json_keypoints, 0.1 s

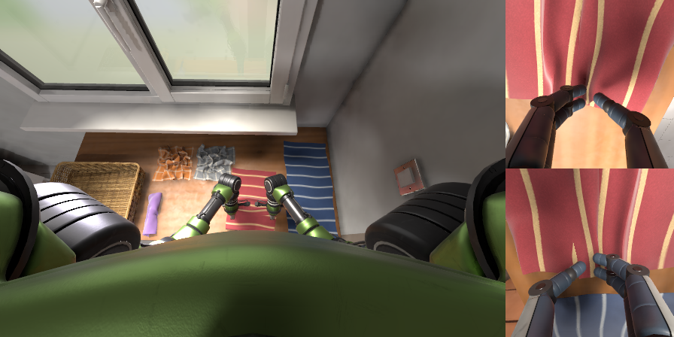R 241 -94 33, 0 0 -100, 100 -1 0, 10, tips 0 -14 146, 12 13 146, -12 13 146. L 242 97 33, -1 1 -100, -100 1 1, 10, tips 0 14 146, 12 -13 147, -12 -13 147. Base. Head 0 69. Camera 87 0 1009, 36 0 -93, 0 -100 0
{"right": {"points": [240.6, -94.2, 152.6, 225.7, -94.2, 32.6, 255.4, -94.4, 32.6], "thumb": [0.0, -14.1, 145.6], "index": [11.5, 12.9, 146.3], "middle": [-11.5, 12.7, 146.4]}, "left": {"points": [243.4, 96.2, 152.6, 227.4, 97.1, 32.7, 257.6, 96.7, 32.5], "thumb": [0.0, 14.0, 145.7], "index": [11.5, -13.3, 147.0], "middle": [-11.5, -13.2, 147.0]}, "base": [0.0, 0.0, 0.000], "head": [-0.001, 1.200]}

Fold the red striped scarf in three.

{"right": {"points": [237.3, -94.3, 152.3, 222.2, -94.2, 32.3, 252.2, -94.4, 32.3], "thumb": [0.0, -14.3, 145.7], "index": [11.5, 12.8, 146.4], "middle": [-11.5, 13.0, 146.5]}, "left": {"points": [241.0, 96.3, 153.2, 225.1, 97.1, 33.3, 255.2, 96.7, 33.1], "thumb": [0.0, 14.3, 145.8], "index": [11.5, -13.2, 147.0], "middle": [-11.5, -13.1, 147.0]}, "base": [0.2, 0.1, 0.000]}
